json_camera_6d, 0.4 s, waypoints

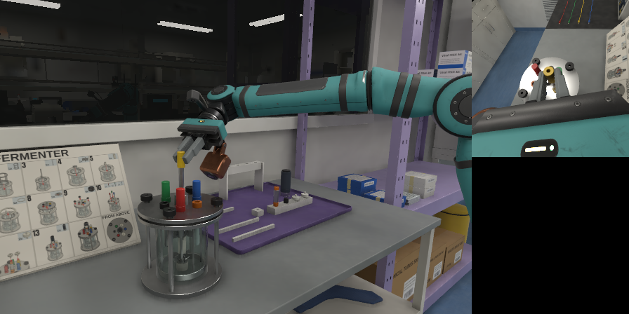R -123 0 742, -41 66 -63, -88 -10 46, 17. Base. Camera 1212, 2 -98 -19
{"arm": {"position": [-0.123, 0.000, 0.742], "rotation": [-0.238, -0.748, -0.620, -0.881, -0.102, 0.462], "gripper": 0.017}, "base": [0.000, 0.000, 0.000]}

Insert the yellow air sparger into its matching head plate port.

{"arm": {"position": [-0.122, 0.013, 0.744], "rotation": [-0.237, -0.749, -0.619, -0.881, -0.103, 0.462], "gripper": 0.000}, "base": [0.000, 0.000, 0.000]}
